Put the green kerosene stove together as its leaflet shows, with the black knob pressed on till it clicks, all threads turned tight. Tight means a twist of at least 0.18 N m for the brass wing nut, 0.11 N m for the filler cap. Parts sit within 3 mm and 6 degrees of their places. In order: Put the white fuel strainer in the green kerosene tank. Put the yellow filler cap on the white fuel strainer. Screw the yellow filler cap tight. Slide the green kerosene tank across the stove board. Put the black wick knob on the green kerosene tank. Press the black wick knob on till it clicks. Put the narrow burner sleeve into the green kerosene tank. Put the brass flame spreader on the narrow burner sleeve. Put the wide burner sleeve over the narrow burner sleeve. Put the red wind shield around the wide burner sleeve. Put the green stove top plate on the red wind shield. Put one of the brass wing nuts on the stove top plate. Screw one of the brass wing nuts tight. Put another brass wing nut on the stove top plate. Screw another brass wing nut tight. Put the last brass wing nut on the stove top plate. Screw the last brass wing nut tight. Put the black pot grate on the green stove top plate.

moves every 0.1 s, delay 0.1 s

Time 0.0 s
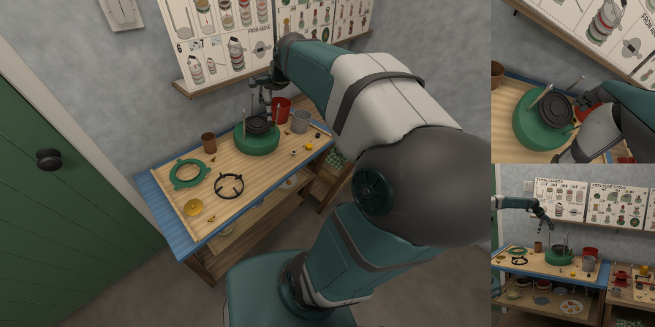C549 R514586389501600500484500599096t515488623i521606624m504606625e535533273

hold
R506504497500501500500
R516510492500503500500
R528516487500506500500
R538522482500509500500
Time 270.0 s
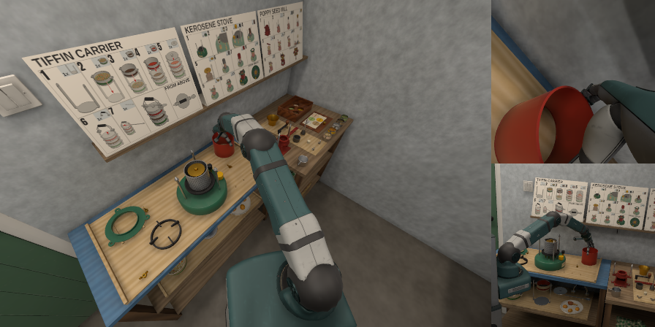C549 R465666445520596518433500574096t515472613i521614618m504610623e507581339

R511455470t500509505i500495503m500497502
R512453467500500500500t501509505i500495503m500497502
R513452466t500496499i500503500m500499502
R510463473t500502502i500502501m500493501
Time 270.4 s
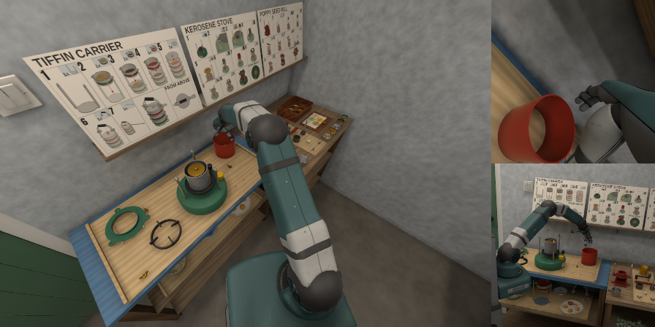C549 R469647433520596519433499574096t515482619i521608622m504605625e512561326

R505482487i500501501m500495500
Rt500504502i500496503
Rt500505502i500493503m500496500
Rt500506503i500494503m500495500
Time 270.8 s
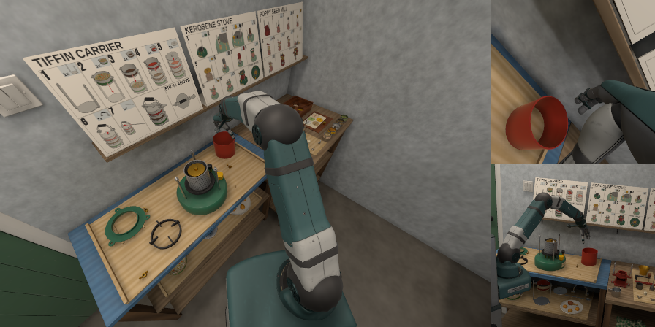C549 R471641428520596518433500574096t515482620i521609623m504600625e514557323

Ri500495502m500495500
Rt500505502i500497501m500495500
Rt500505502i500495501m500495500
Rm500495500
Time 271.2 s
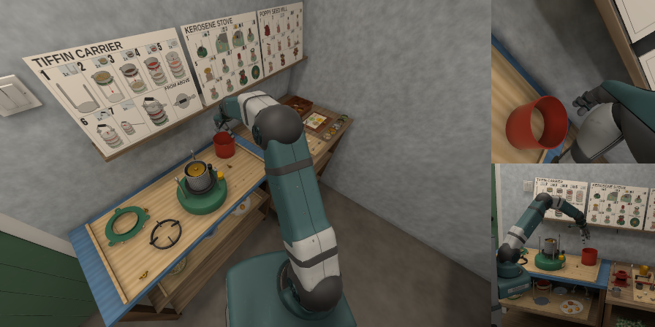C549 R471640428520596518433500574094t515489623i521602625m504593625e514557323

Ri500496500m500495500
Rt500505501i500497500m500495500
Rt500505500i500497499m500495500
Rt500505500i500497500m500495500
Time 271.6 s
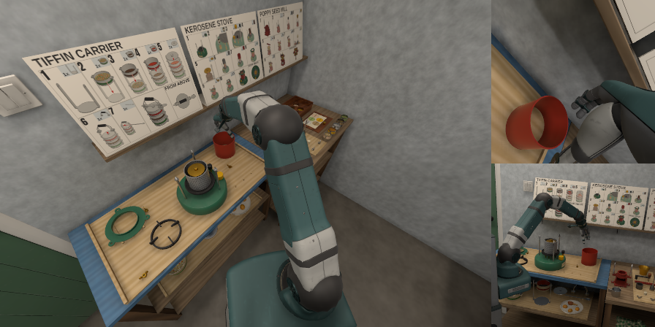C549 R471640428520596518433500574083t515494625i521597626m504587625e514557323

Rt500504500i500496500m500495500
Rt500504500i500495500m500495500
Rt500505500m500495500
Ri500496500m500495500
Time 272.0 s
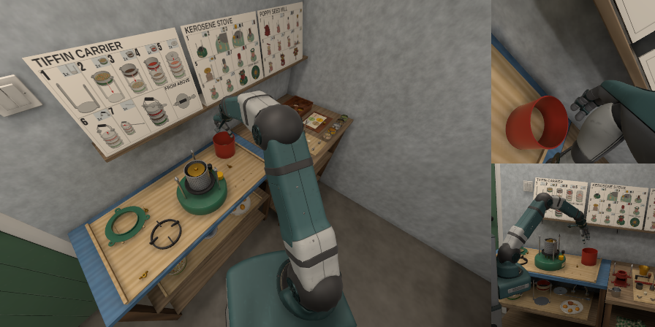C549 R471640428520596518433500574072t515499625i521591626m504581625e514557323

Rt500504500i501496500m500495500
Rt500504500i501495500m500495500
Rt500504500i500496500m500495500
Rt500504500i500495500m500495500
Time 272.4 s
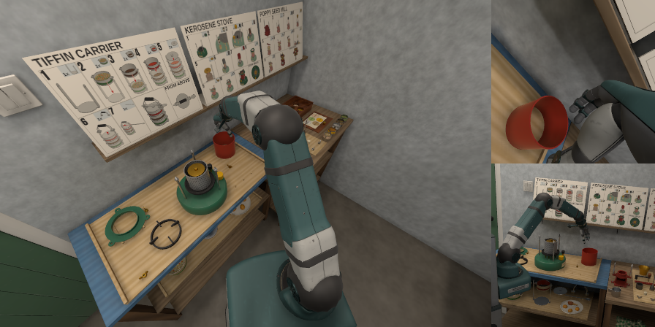C549 R471640428520596518433500574061t515504625i521586625m504575625e514557323

Rt500504500i500495500m500495500
Rt500505500i500495500m500495500
Rt500505500i500495500m500495500
Rt500505500i500495500m500495500
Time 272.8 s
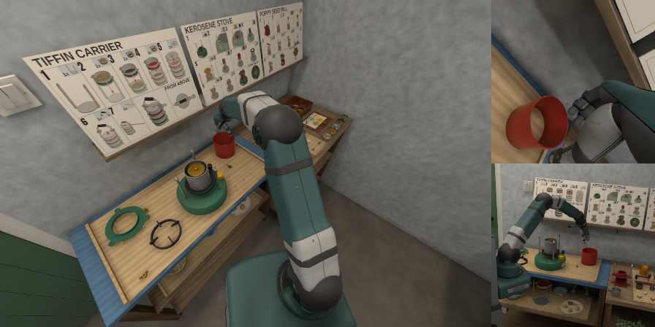C549 R471640428520596518433500574050t515509625i521580625m504569625e514557323

Rt500505500i500495500m500495500
Rt500505500i500495500m500495500
Rt500505500i500495500m500495500
Rt500505500i500495500m500495500
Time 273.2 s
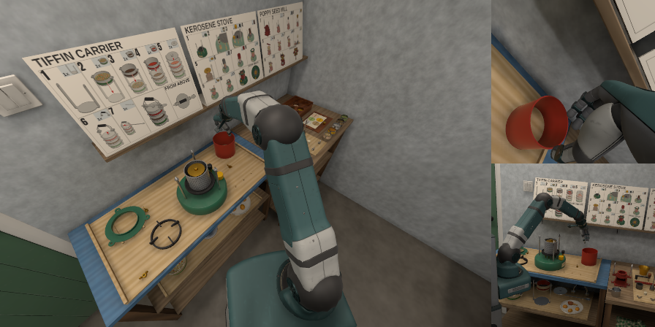C549 R471640428520596518433500574038t515515625i521574626m504563626e514557323

Rt500506500i500495500m500494500
Rt500506500i500495500m500494500
Rt500506500i500494500m500494500
Rt500506500i500494500m500494500
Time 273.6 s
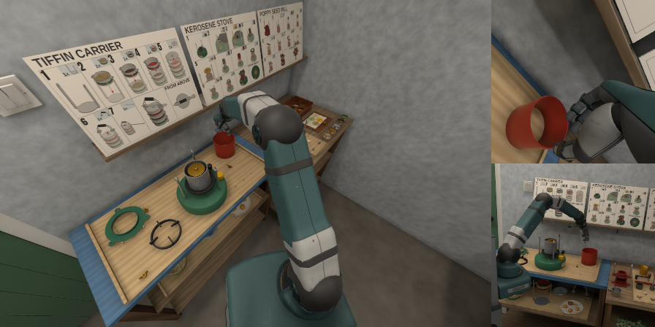C549 R471640428520596518433500574025t515522625i521568626m504556626e514557323

Rt500506500i500494500
Rt500506500i500494500
Rt500506500i500494500
Rt500506500i500494500
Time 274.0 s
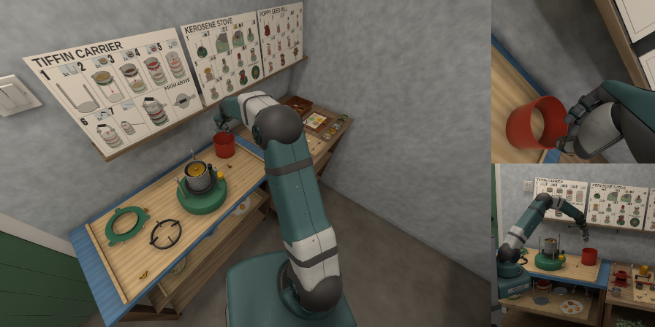C549 R471640428520596518433500574012t515528625i521561626m504551626e514557323

Rt500506500i500494500
Rt500506500i500494500
Rt500506500i500494500
Rt499501500i500502501m500498498
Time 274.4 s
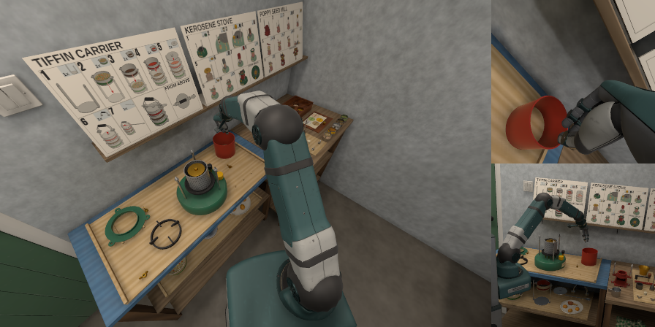C549 R471640428520596518433500574002t516535625i521554626m504551626e514557323

Rt499485502i500520503m501491488
Rt499466502i498537502m502487469
Rt501461500i496546498m501492460
Rt501468497i496536495m501502464
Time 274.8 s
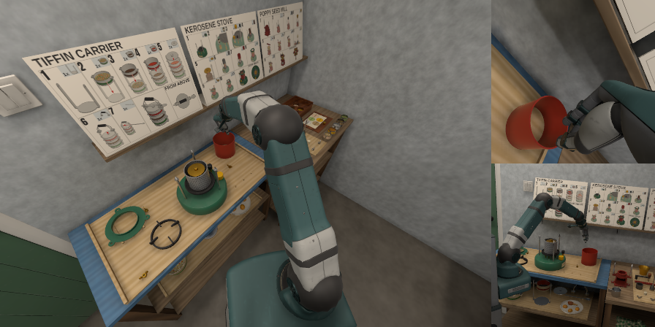C549 R471640428520596518433500574027t514515628i520576629m505538603e514557323

Rt501479496i496521495m501505481
Rt500489497i498511497
Rm500502497
Ri499503499
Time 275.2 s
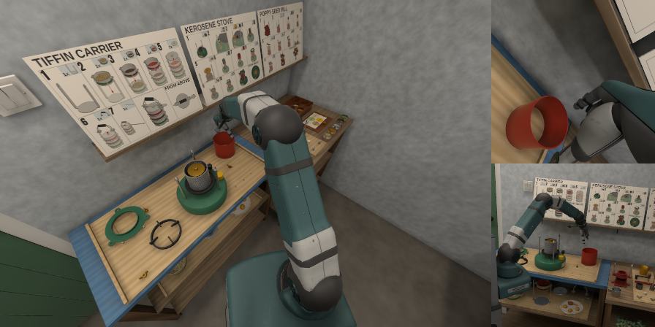C549 R471640428520596518433500574069t516489623i516604624m506542576e514557323

hold
hold
R504497507498507504500t500506501i500497501
R508493514495514508500t500509501i500489501
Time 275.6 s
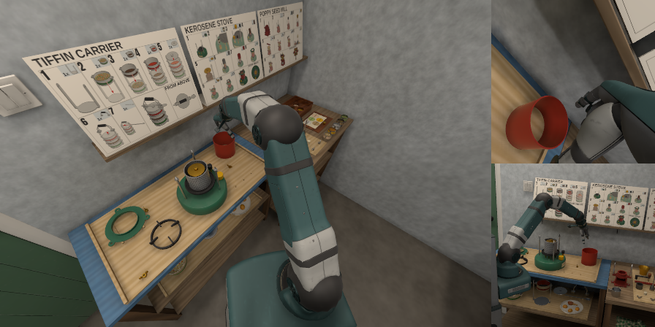C549 R472640429519597516436499577070t515489623i515605624m506544574e514558324

R511490521493521512500t500508501i500489501
R513488524492524514500t500506500i500494500
R512489522494521512500t500506501i500496501
R509493515496515509500t500502500i500500501
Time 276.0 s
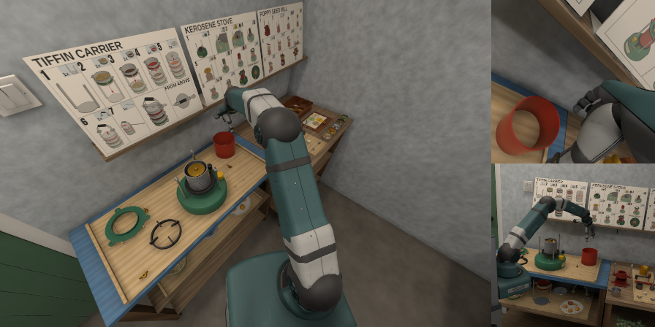C549 R475636437504600502462499593055t516499624i515594625m506544574e515563329

R506497508498508505500
Ri500501500
hold
R500500500500500500500i500500499
hold
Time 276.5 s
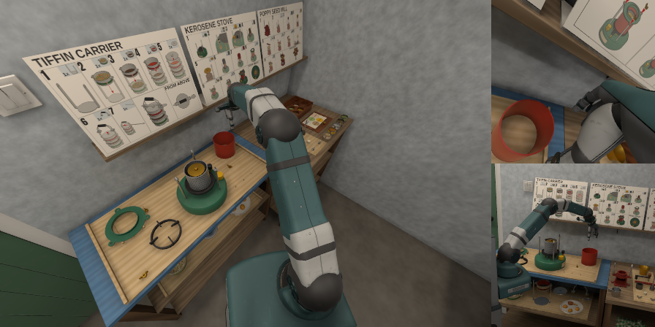C549 R477635439500600500469500595054t516499624i515594625m506544574e516564330

hold
Rt499495499i500506498m500501504
Rt498484497i502518494m499512524
Rt498475492i504527489m498546540
Rt503473486i505526487m498577530
Rt503479485i504516490m499575509
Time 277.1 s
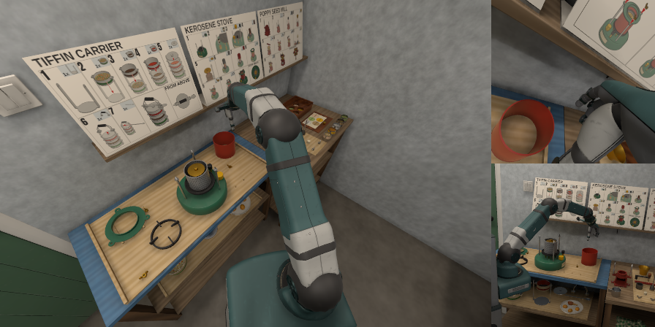C549 R477635439500600500469500595096t514480620i518615618m504568609e516564330

Rt499489490i502510492
Rt499496495
Rt499498497
R500501500500499500500t500500499i500499501m500499501
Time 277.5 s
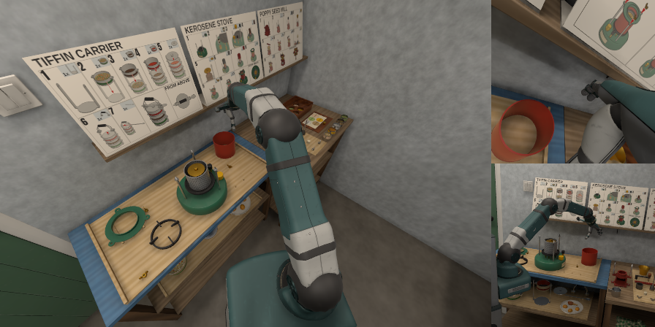C549 R477635439500600500469500595096t515465607i521629608m504630609e516564330

R498510501502496498500t500504503i500496503m500497502
R495522503503492495500t500502503i500498502
R492535505504487492500t500505504i500496502m500497501
R490543507506483489500t500499499i501500500m500499500
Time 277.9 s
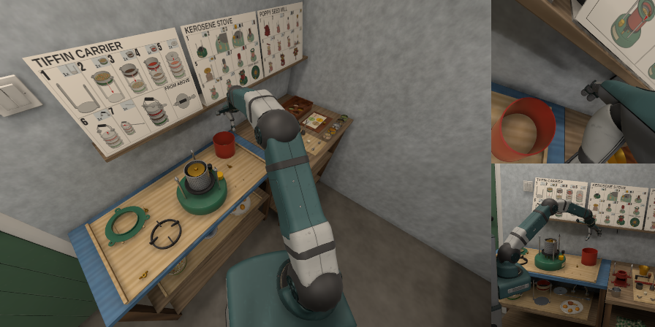C549 R475641440505600503461499592096t515467609i521627610m504628611e514568333

R490547507506482489500t500499499
R490544506506483489500i500502499m500501500
R492534504505487492500
R494522503504491495500
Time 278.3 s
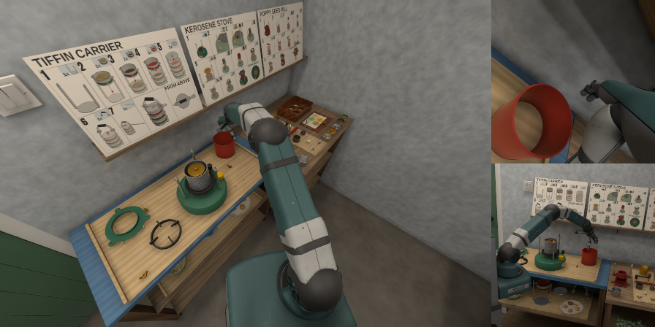C549 R472660443518597514440500580096t515466609i521627610m504627611e511577338

R497511501
R499504500501499499500
hold
R501499500500500500500
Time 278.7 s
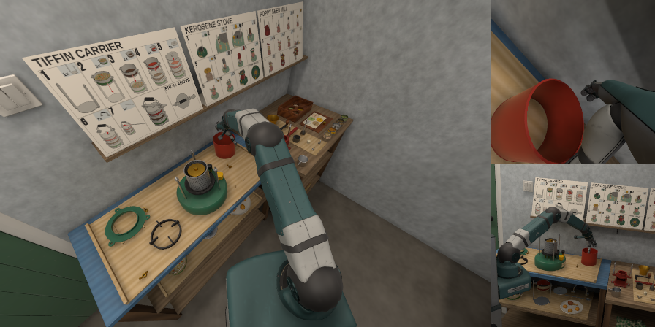C549 R471664444521596518435500576096t515466609i521627610m504628611e510578338

R499500500
R491500501500499500500
R484502501500498500500
R486508501500498500500
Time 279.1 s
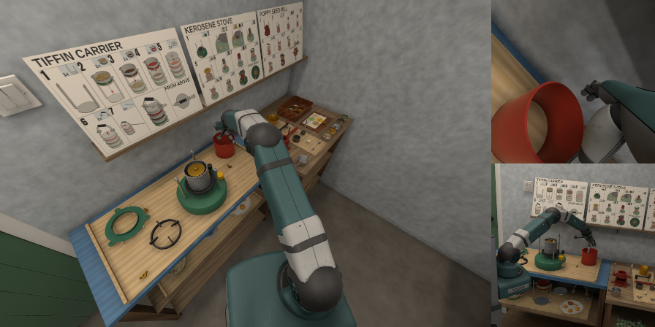C549 R467664444520596518434500575096t515466609i521627610m504628611e508580339

R493516500
R498518500
R499517500
R499510500
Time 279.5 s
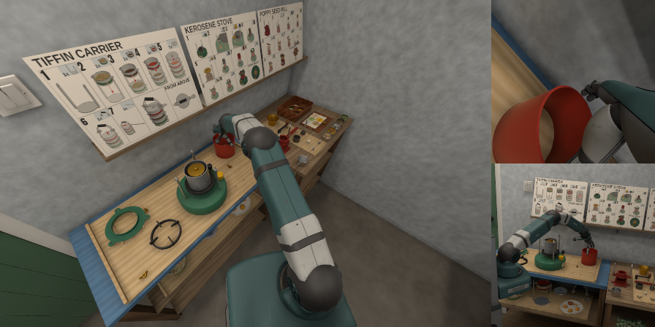C549 R466671444520596519433500575096t515465608i521627610m504628611e507584340

R500505500
R500505500500500500500t501502502
Rt501503502
Rt501502501i500495504m500495504
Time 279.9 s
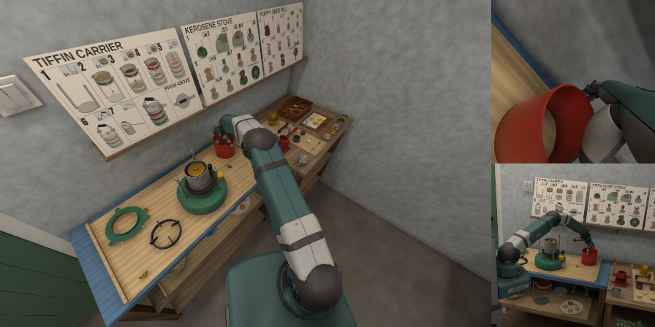C549 R466671445521596518433501575096t515465608i521627610m504628611e507585341

hold
Ri500495504m500495504
Rt500501501i500495504m500495504
Ri500495504m500495504
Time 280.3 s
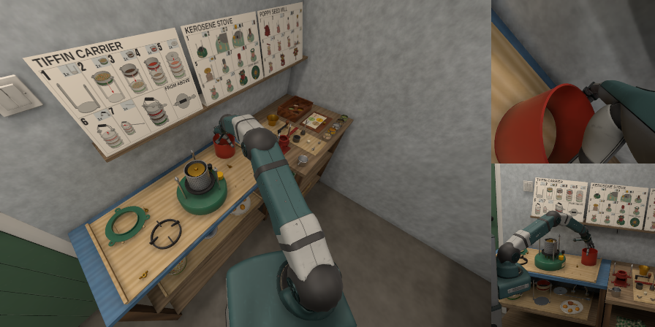C549 R466671445521596518433501575096t515464607i521621614m504622616e507585341

Ri500495504m500495504
Ri501500500m500495503
Ri500500499m500495503
Rm500495503
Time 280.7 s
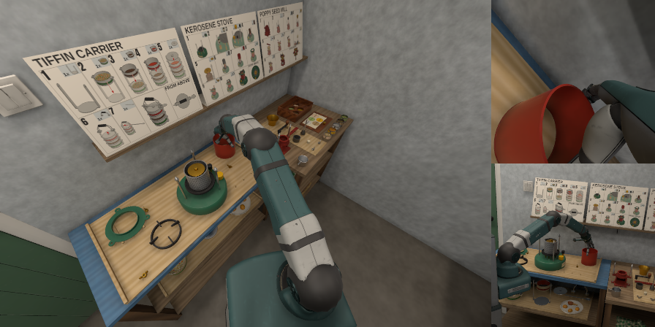C549 R466671445521596518433500575096t514465608i521620616m504615620e507585341

Rm500495503
Ri500501500m500495503
Rt501508505i500496502m500497500
Rt501515509i500490504m500494500
Rt501522513i500484506m500491501
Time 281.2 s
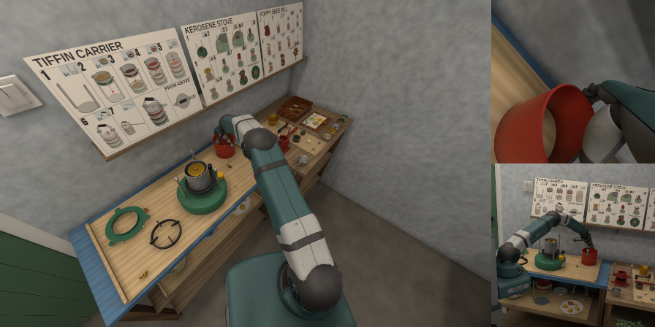C549 R466671445521596518433501575096t514467609i521617616m504613622e507585341

Rt501518510i500490504m500492501
Rt501511506i499494502m500493501
Rt500505502i499498501m500495501
Rt499500499i500497502m501494501
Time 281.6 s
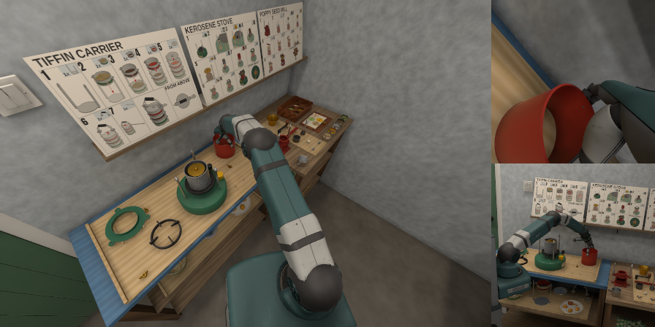C549 R466671445521596518433500575096t516476615i521617616m504614621e507585341

Ri500494503m501492502
R499503500
R499501500t500499499i500491504m501491502
R498498500
R498496500i500490504m501489502
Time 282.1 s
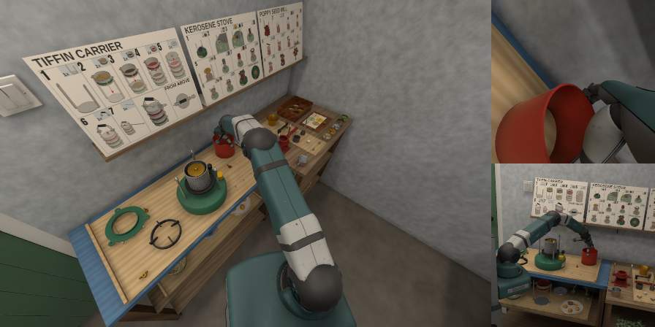C549 R466671444520596518433500575096t515475615i521617616m504614621e507584340

R499494500t499499499i499489504
R500494499t497499499m500488502
R500497499t497500500i499488505m500488502
hold
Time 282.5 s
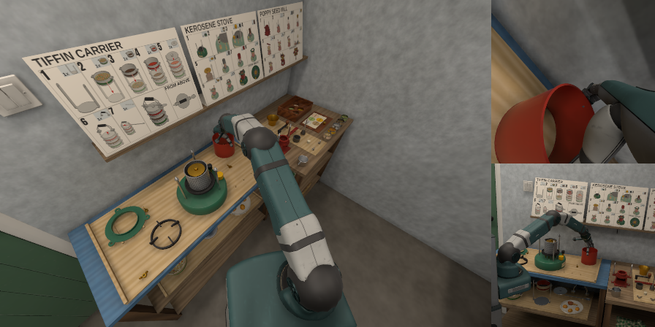C549 R465669444520596518433500575096t515476615i521616616m504613622e507583340

Rt498501500i499487505m500487502
R500498500
R500492500t498504502i499487505m501487503
R500486498i499486505m501486502
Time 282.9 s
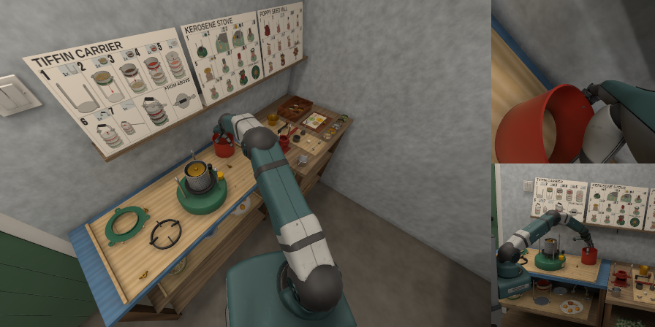C549 R465669444520596518433500574096t515475615i522616617m504613622e507583340

R500483493
R500482488500499500500t497504501i499484505m501485502
R500480483
R500478480500499500500
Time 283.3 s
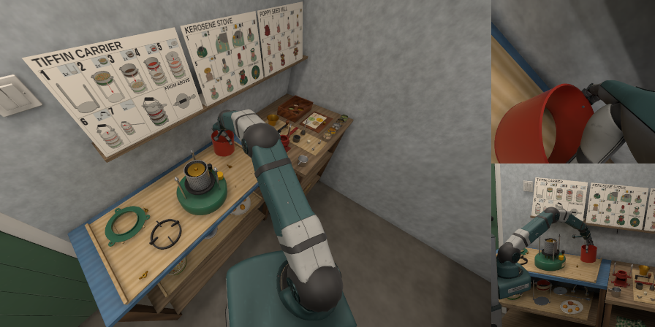C549 R465662441520596519433500574096t516477616i522615617m504612622e508575336

R500479480500499500500
R499481482t496504501m501484502
R499485486499499500500
R500489490i499483506m501483503
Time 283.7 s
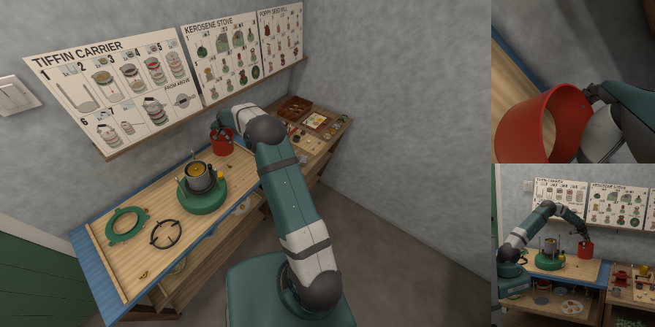C549 R465654433519596519432499573096t516478617i522615617m504613622e509566329

R500495494
hold
hold
hold
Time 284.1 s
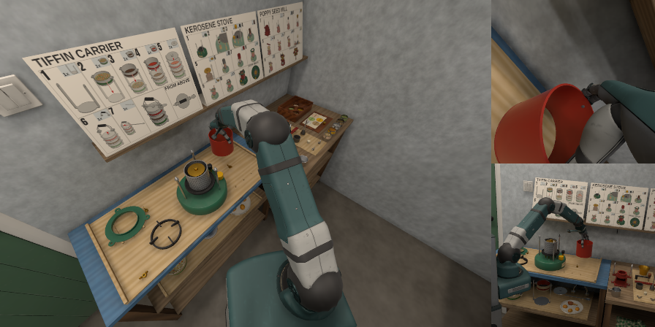C549 R465652431520596519431500573096t516479617i522616617m505613623e510565328

R499492493500499500500
R498485485
R497478478500498500500
R496474473500497500500t497503501i499482506
